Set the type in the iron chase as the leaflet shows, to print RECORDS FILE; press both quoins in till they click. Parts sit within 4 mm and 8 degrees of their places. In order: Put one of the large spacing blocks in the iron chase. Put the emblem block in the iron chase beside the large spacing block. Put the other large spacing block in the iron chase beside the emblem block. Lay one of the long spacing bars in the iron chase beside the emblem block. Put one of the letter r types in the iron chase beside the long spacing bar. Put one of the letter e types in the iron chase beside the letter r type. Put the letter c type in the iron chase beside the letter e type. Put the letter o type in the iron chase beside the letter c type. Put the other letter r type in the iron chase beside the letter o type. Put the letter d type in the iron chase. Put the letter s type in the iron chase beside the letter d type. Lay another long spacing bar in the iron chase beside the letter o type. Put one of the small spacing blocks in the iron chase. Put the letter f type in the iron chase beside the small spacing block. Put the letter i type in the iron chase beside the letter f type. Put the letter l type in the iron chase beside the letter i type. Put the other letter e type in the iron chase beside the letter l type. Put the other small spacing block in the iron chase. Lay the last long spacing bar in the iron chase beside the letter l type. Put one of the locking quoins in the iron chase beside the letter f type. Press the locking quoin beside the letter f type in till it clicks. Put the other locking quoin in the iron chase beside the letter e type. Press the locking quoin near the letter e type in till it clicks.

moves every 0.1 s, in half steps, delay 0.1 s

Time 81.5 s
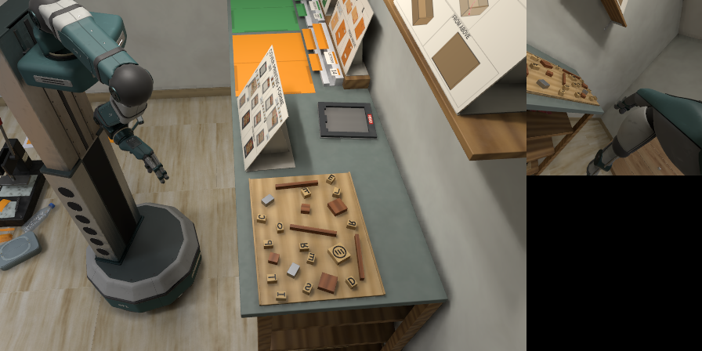C550 R419746457535588469560453435096t515488623i521606624m504606625e425650445

hold
Rm500498500
Ri498500500m500481499
Ri496500500m500456485
Ri495500500m501445462
Rm502458456
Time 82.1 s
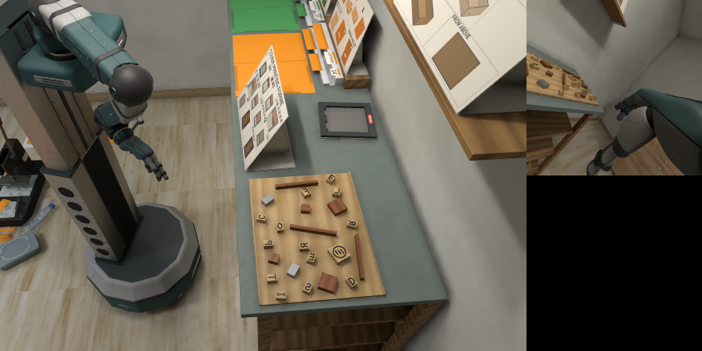C550 R419746457535588469560453435086t515488623i518605624m504573618e425650445

Ri498500500m502482468
Rm501496487
Rm500499494
Rt500501500i499499500m500500496
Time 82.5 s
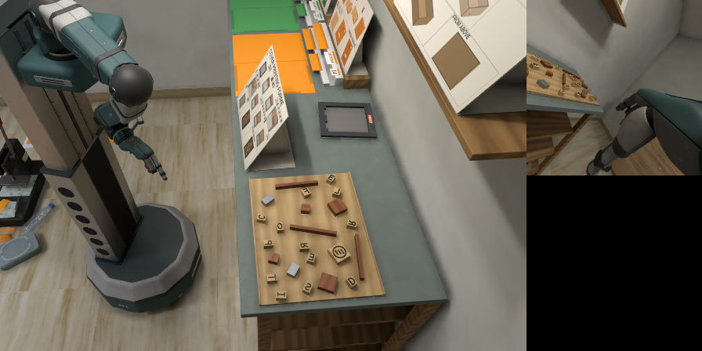C550 R419746457535588469560453435072t515488623i516605624m506544579e425650445

R531490493502490508500t500511501i499489501
R579476488508478521500t500514501m500500498
R610466486510470529500t500515501i500486501
R618462488509468534500t500506501i500496501
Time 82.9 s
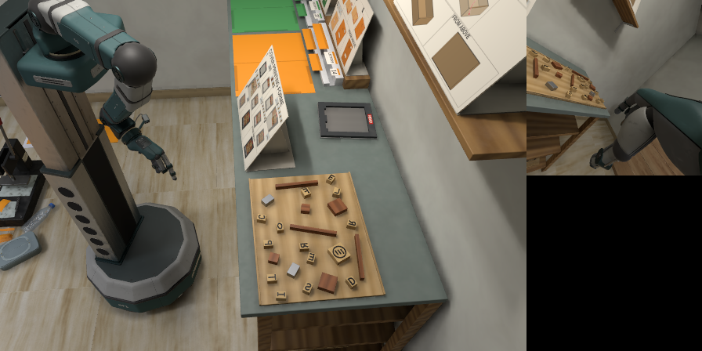C550 R429743455529592476570462440055t515499624i515595625m506544575e429637448

R619460490506468534500t500511501i501487501m500500498
R619460490504468535500t500505500i500496500m501500500
R619462490503468536500t500502499i500499499m500500501
R620462491500466535500t500497499i500502499m500500501
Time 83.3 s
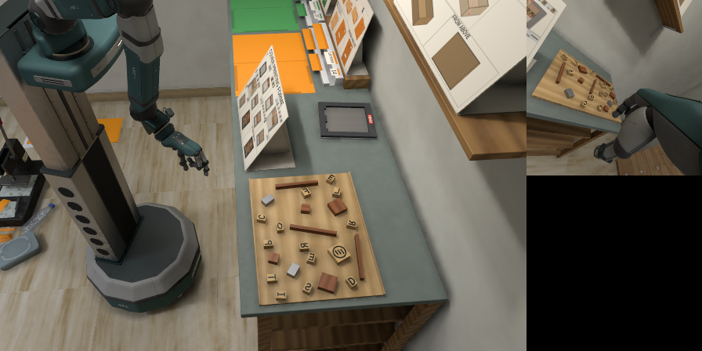C550 R454735452510598483590484459040t515509625i515585626m506544574e432603462

R620464491497464534500t500511499i501487499m500500498
R620464491494460534500t500502500i500498500m500500499
R620466494492456533500t500499500i500502500m500500501
R618466495489452532500t500495500m500500501
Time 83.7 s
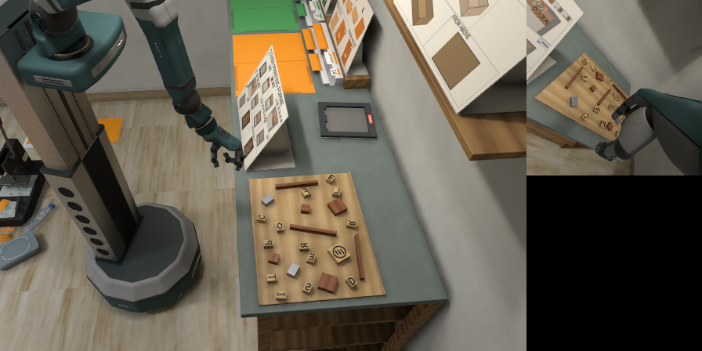C550 R479727450490597479599507486034t515513624i516580625m506544573e430590472

R616466496486446531500
R615468497483440531500
R610470498480434526500
R602472500480432521500
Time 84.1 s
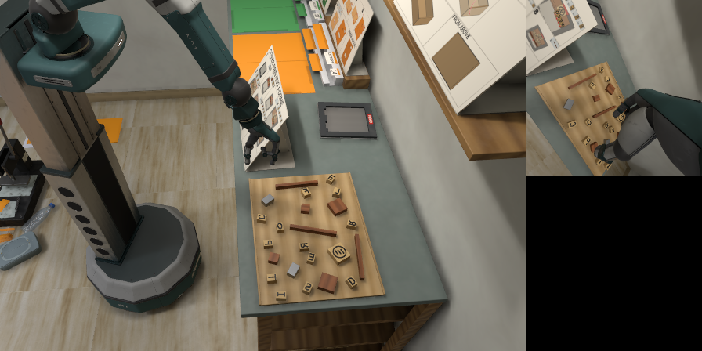C550 R504720448480590462592531525041t515509624i515585625m506544574e435594477

R596472497478430518500
R589472496476428514500
R586474496476428510500
R583476495475428508500
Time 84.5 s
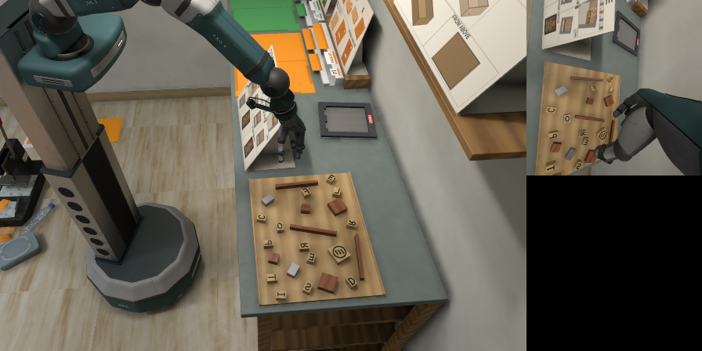C550 R525714446496580441563548561041t515509624i515585625m506544574e441606480

R561482494481446504500
R528492497491476501500
hold
hold
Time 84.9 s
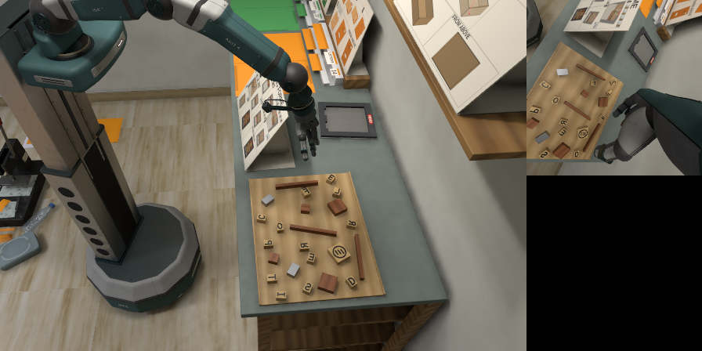C550 R536711445513574434540557571041t515509624i515585625m506544574e445615481

R500498500
R500500500500500500500
R500500500e498502501
Re498504501
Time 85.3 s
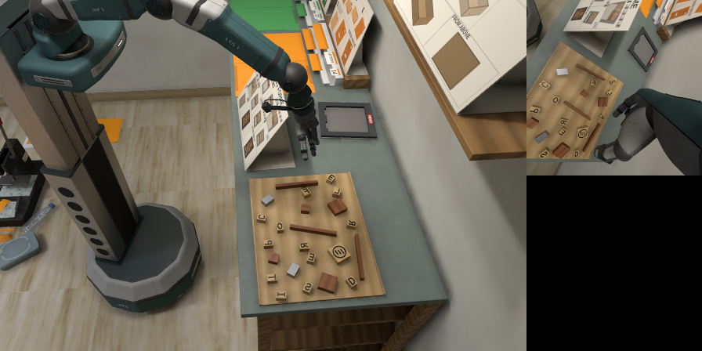C550 R536711445513574434541557571041t515509624i515585625m506544574e445615481

R500498500e497506502
Re496506500
Re496508500
Re494510501
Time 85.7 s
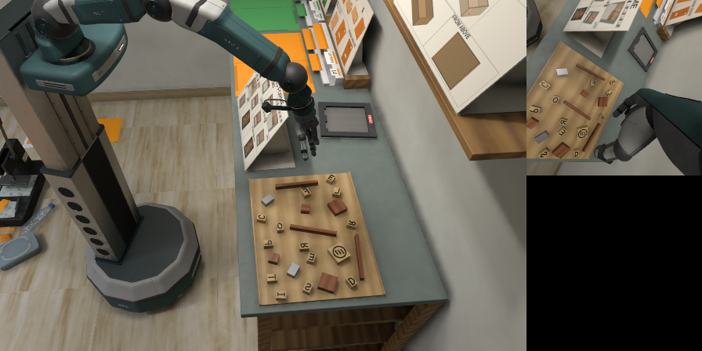C550 R536710445513574434541557571041t515509624i515585625m506544574e444616481

Re494512501
Re494514501
Re492516502
Re492518502
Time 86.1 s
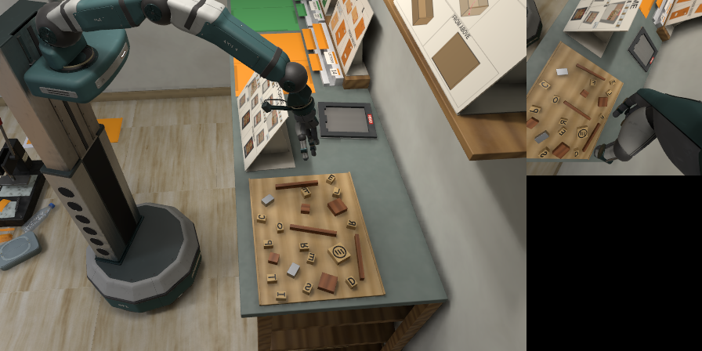C550 R536711445513574434541557571041t515509624i515585625m506544574e443618481

Re492518502
Re492518502
Re492518502
Re492520502
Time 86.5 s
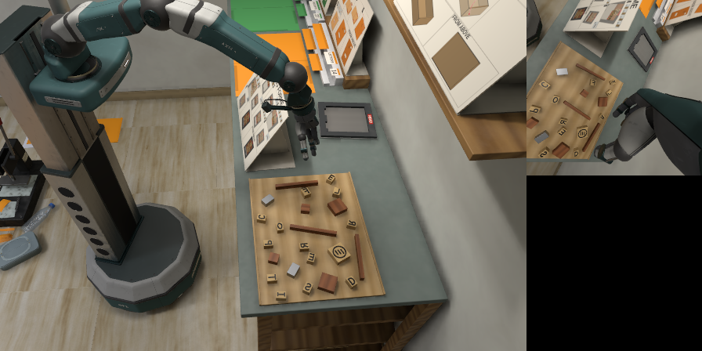C550 R536710445513574434541557571041t515509624i515585625m506544574e441622482

Re492522502
Re492522502
Re492522502
Re492524502
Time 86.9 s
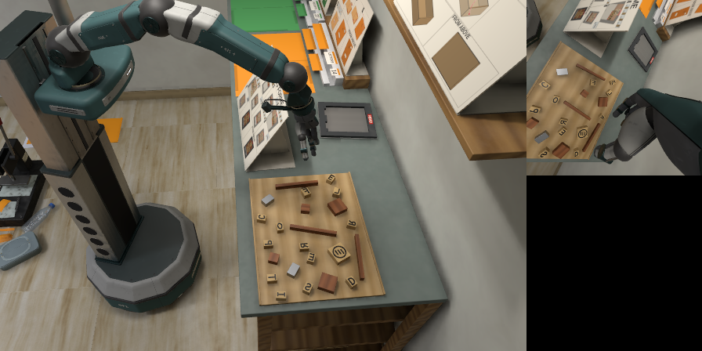C550 R536710445513574434541557571041t515509624i515585625m506544574e440627482

Re492526502
Re492526502
Re494526501
Re494526501
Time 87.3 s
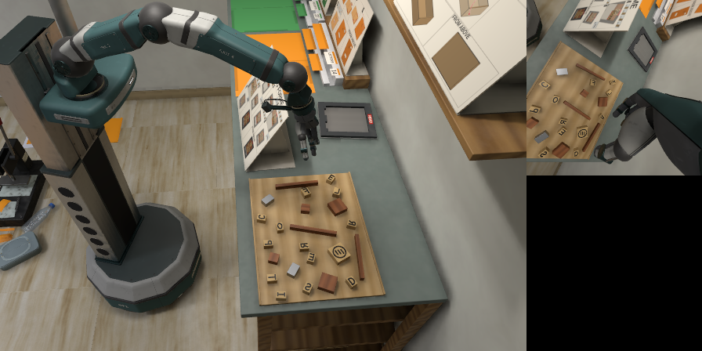C550 R536710445513574433541557571041t515509624i515585625m506544574e438632483

Re494528501
Re494530501
Re494528501
Re496522500
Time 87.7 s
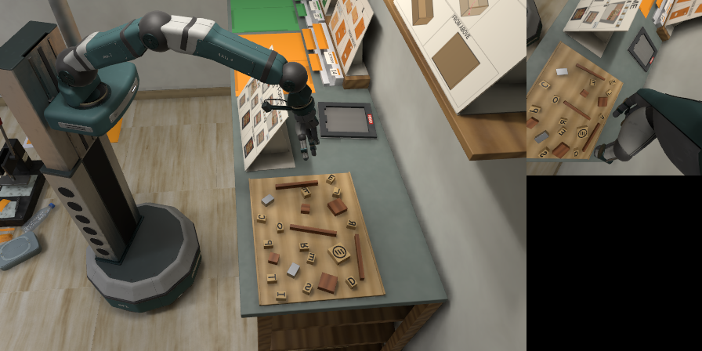C550 R536710445513574434541557571041t515509624i515585625m506544574e437638483

Re498516501
R499502498
Re500508500
hold
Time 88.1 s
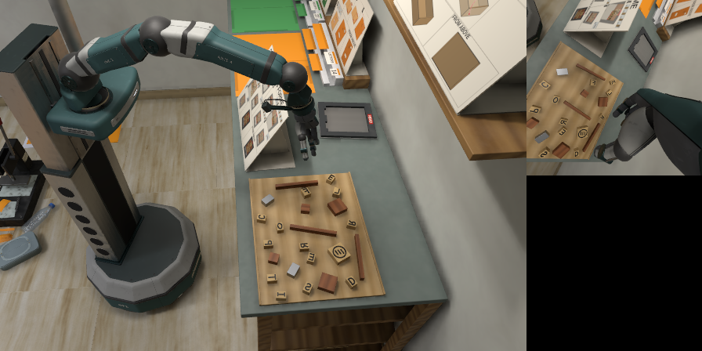C550 R536710445513574434541557571041t515509624i515585625m506544574e436642483

hold
hold
hold
R463514469507524500500
R427528436515550502500
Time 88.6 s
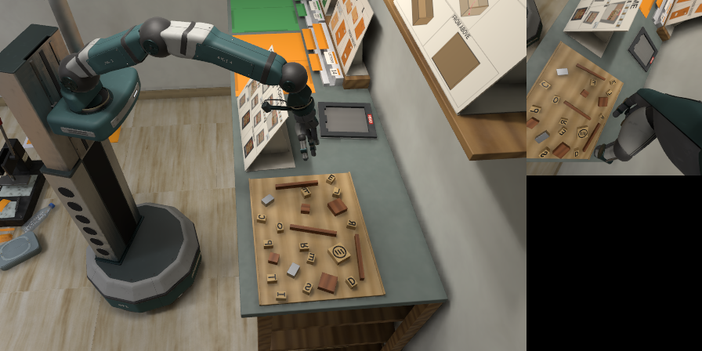C550 R536710445513574434541557571041t515509624i515585625m506544574e436642483

R411532420517564501500
R412532417518568499500
R413532419518572499500
R411532420519574496500
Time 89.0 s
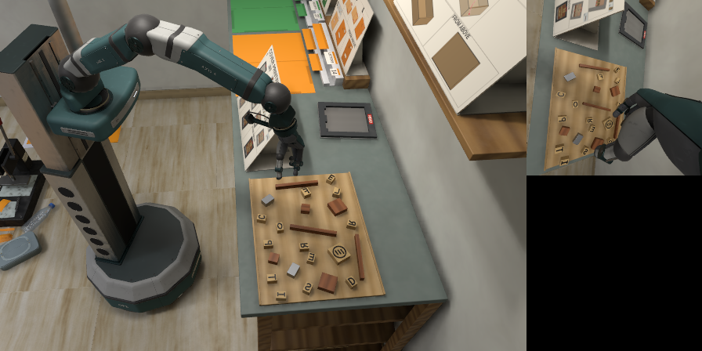C550 R518717430486581443568549554041t515509624i515585625m506544574e430636476

R412532417518576494500
R410532418517578493500
R411532420514578489500
R410530418512578488500
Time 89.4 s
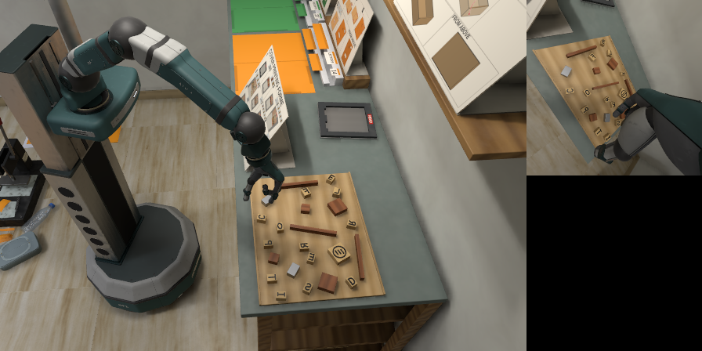C550 R498724414464588470590542513041t515509624i515585625m506544574e423633467

R405532419511578487500
R403532418510576485500
R403532418506572483500
R400532417505570481500
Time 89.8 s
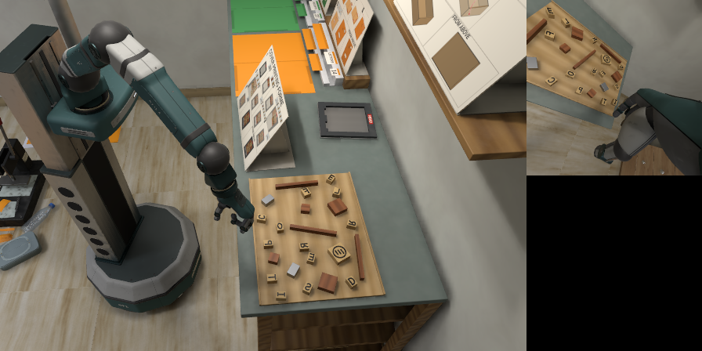C550 R478732398464593500587533463041t515509624i515585625m506544574e414631459

R399532420503566482500
R398534421500562481500
R396534422499558482500
R396534422496556481500
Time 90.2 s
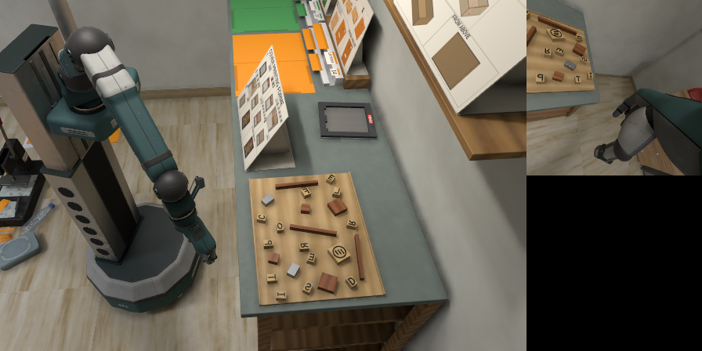C550 R458739382482597516562524425041t515509624i515585625m506544574e404630451

R397534424494552482500
R397534424494548482500
R396534427493544483500
R396536427490542483500
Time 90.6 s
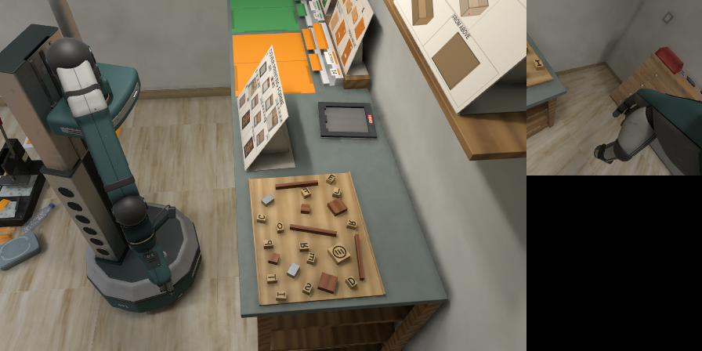C550 R437746366503598517531516406041t515508624i515585625m506544574e395633443

R397536424488540484500
R398536426486538485500
R396536427485534486500
R405532433486530488500
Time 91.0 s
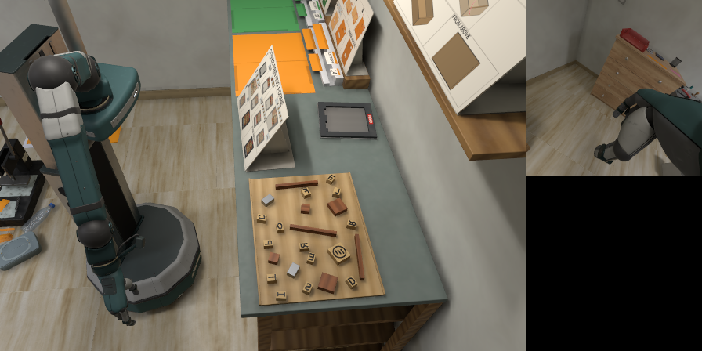C550 R417754350519598507502506400041t515508624i515585625m506544574e385639435

R440520457490518492500
R476508484496506498500
hold
hold
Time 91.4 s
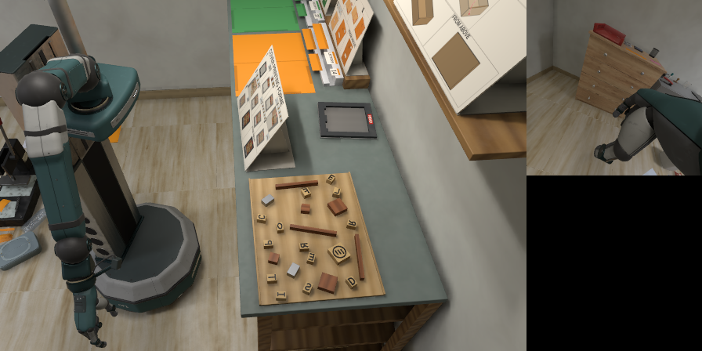C550 R404758340525597497487500401041t515508624i515585625m506544574e380644430

B501500502
B504500510
B509500521
B515500532
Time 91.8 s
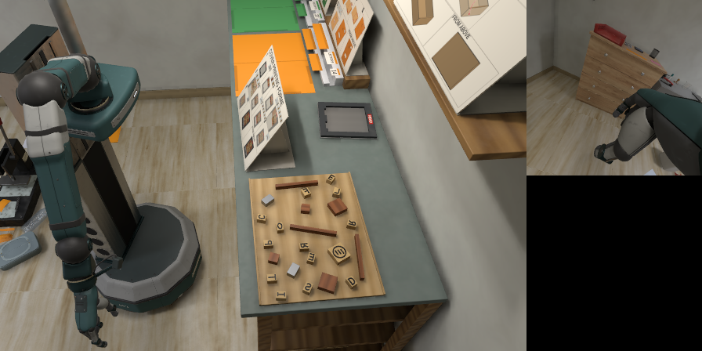C550 R406758340525597497488500401041t515508624i515585625m506544574e381644430

R503500501 B520501542
R503500501 B524501551
B527501558
R501500502 B530502565
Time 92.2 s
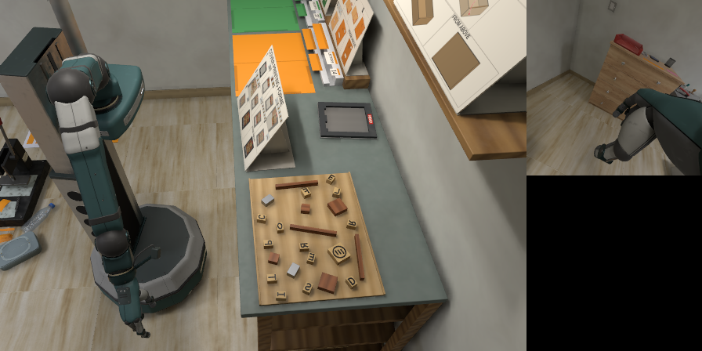C550 R434758347525597500500500400041t515508624i515585625m506544574e398644433

R503500501 B533502573
B535503576
B536503578
B537503578
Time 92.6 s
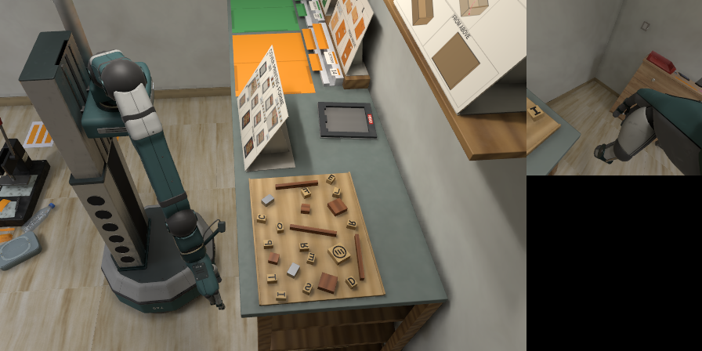C550 R480758367524597506521500402041t515508624i515585625m506544574e427644444

B537503578
B536503577
B535503574
B533502569
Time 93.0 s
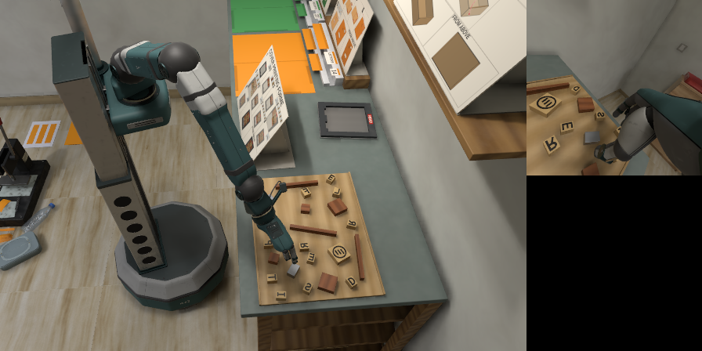C550 R526758400522597511544500410041t515508624i515585625m506544574e455644462

B530502563
B526502556
B522501548
R498498500 B517501537
